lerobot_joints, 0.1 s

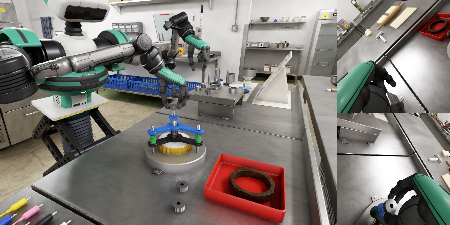R joints 97 29 -77 101 -108 67 -155, 523 51 145, 0 0 -100, 67 75 0, 23, tips 15 27 124, 24 65 125, 7 64 125, -10 41 61, -22 41 55. L joints 58 66 -16 125 67 -95 35, 489 283 237, 7 -1 -100, -100 6 -7, 20, tips 15 -23 124, 15 -71 126, 6 -44 74, -10 -41 66, -22 -39 59. Torso joints 183. Base. Camera 905 -506 369, -55 76 -35, 81 58 0
{"right_j1.pos": 96.6, "right_j2.pos": 28.6, "right_j3.pos": -76.9, "right_j4.pos": 101.5, "right_j5.pos": -107.5, "right_j6.pos": 67.2, "right_j7.pos": -154.5, "right_grip.pos": 24, "right_thumb_x.pos": 15.3, "right_thumb_y.pos": 26.6, "right_thumb_z.pos": 124.5, "right_index_x.pos": 23.8, "right_index_y.pos": 65.5, "right_index_z.pos": 125.3, "right_middle_x.pos": 6.6, "right_middle_y.pos": 64.4, "right_middle_z.pos": 125.5, "right_ring_x.pos": -9.9, "right_ring_y.pos": 41.3, "right_ring_z.pos": 60.6, "right_little_x.pos": -21.8, "right_little_y.pos": 40.5, "right_little_z.pos": 54.9, "left_j1.pos": 58.0, "left_j2.pos": 66.0, "left_j3.pos": -15.5, "left_j4.pos": 124.6, "left_j5.pos": 67.0, "left_j6.pos": -94.5, "left_j7.pos": 35.3, "left_grip.pos": 21, "left_thumb_x.pos": 14.8, "left_thumb_y.pos": -22.7, "left_thumb_z.pos": 124.1, "left_index_x.pos": 15.4, "left_index_y.pos": -71.4, "left_index_z.pos": 125.7, "left_middle_x.pos": 6.3, "left_middle_y.pos": -43.8, "left_middle_z.pos": 74.1, "left_ring_x.pos": -10.0, "left_ring_y.pos": -40.5, "left_ring_z.pos": 65.6, "left_little_x.pos": -21.7, "left_little_y.pos": -39.4, "left_little_z.pos": 59.2, "t1.pos": 182.5, "forward.pos": 0.0, "left.pos": 0.0, "turn_left.pos": 0.0}

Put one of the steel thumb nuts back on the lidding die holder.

{"right_j1.pos": 96.0, "right_j2.pos": 28.9, "right_j3.pos": -77.3, "right_j4.pos": 101.9, "right_j5.pos": -108.2, "right_j6.pos": 66.6, "right_j7.pos": -154.3, "right_grip.pos": 9, "right_thumb_x.pos": 15.8, "right_thumb_y.pos": 30.7, "right_thumb_z.pos": 123.8, "right_index_x.pos": 23.7, "right_index_y.pos": 64.0, "right_index_z.pos": 124.6, "right_middle_x.pos": 6.6, "right_middle_y.pos": 62.8, "right_middle_z.pos": 125.0, "right_ring_x.pos": -10.0, "right_ring_y.pos": 41.4, "right_ring_z.pos": 60.5, "right_little_x.pos": -21.5, "right_little_y.pos": 40.6, "right_little_z.pos": 54.8, "left_j1.pos": 58.0, "left_j2.pos": 66.0, "left_j3.pos": -15.5, "left_j4.pos": 124.7, "left_j5.pos": 67.0, "left_j6.pos": -94.5, "left_j7.pos": 35.3, "left_grip.pos": 20, "left_thumb_x.pos": 15.0, "left_thumb_y.pos": -23.5, "left_thumb_z.pos": 124.3, "left_index_x.pos": 14.5, "left_index_y.pos": -71.8, "left_index_z.pos": 125.6, "left_middle_x.pos": 6.3, "left_middle_y.pos": -44.0, "left_middle_z.pos": 74.3, "left_ring_x.pos": -10.1, "left_ring_y.pos": -40.5, "left_ring_z.pos": 65.7, "left_little_x.pos": -21.4, "left_little_y.pos": -39.3, "left_little_z.pos": 58.6, "t1.pos": 182.6, "forward.pos": 0.0, "left.pos": 0.1, "turn_left.pos": 0.0}
